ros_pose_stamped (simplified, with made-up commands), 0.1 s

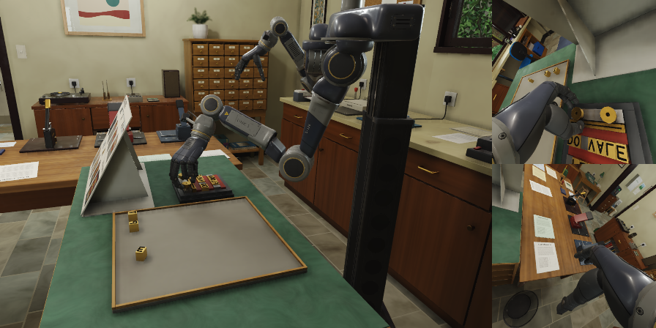R 340 -401 312, 0 0 -100, 97 -26 0, 96, tips 15 -12 123, 21 106 124, 4 106 125, -13 107 122, -28 104 102. L 511 166 49, -4 -5 -100, -62 -78 6, 36, tips 15 -21 124, 24 -72 126, 6 -72 125, -10 -40 66, -21 -40 59. Base. Camera 297 1156 446, 3 -95 -32, -100 -4 2
right_pose: {position: {x: 0.3399, y: -0.4010, z: 0.3118}, orientation: {x: 0.792, y: 0.610, z: -0.002, w: 0.001}}
right_gripper: {position: 0.0960}
right_thumb: {thumb_x: 0.0150, thumb_y: -0.0121, thumb_z: 0.1231}
right_index: {index_x: 0.0211, index_y: 0.1057, index_z: 0.1242}
right_middle: {middle_x: 0.0039, middle_y: 0.1063, middle_z: 0.1253}
right_ring: {ring_x: -0.0126, ring_y: 0.1067, ring_z: 0.1216}
right_little: {little_x: -0.0282, little_y: 0.1044, little_z: 0.1022}
left_pose: {position: {x: 0.5112, y: 0.1660, z: 0.0495}, orientation: {x: 0.944, y: -0.330, z: -0.009, w: 0.030}}
left_gripper: {position: 0.0356}
left_thumb: {thumb_x: 0.0152, thumb_y: -0.0214, thumb_z: 0.1240}
left_index: {index_x: 0.0241, index_y: -0.0720, index_z: 0.1256}
left_middle: {middle_x: 0.0058, middle_y: -0.0719, middle_z: 0.1250}
left_ring: {ring_x: -0.0096, ring_y: -0.0402, ring_z: 0.0661}
left_little: {little_x: -0.0211, little_y: -0.0396, little_z: 0.0594}
base: {forward: 0.0000, left: 0.0000, turn_left: 0.000}

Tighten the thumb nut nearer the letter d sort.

right_pose: {position: {x: 0.3400, y: -0.4012, z: 0.3117}, orientation: {x: 0.792, y: 0.610, z: -0.003, w: 0.001}}
right_thumb: {thumb_x: 0.0149, thumb_y: -0.0120, thumb_z: 0.1231}
left_pose: {position: {x: 0.5111, y: 0.1658, z: 0.0497}, orientation: {x: 0.944, y: -0.330, z: -0.010, w: 0.030}}
left_gripper: {position: 0.0275}
left_thumb: {thumb_x: 0.0152, thumb_y: -0.0254, thumb_z: 0.1240}
left_index: {index_x: 0.0241, index_y: -0.0660, index_z: 0.1256}
left_middle: {middle_x: 0.0058, middle_y: -0.0679, middle_z: 0.1250}
left_little: {little_x: -0.0209, little_y: -0.0396, little_z: 0.0595}
base: {forward: -0.0001, left: 0.0001, turn_left: 0.000}
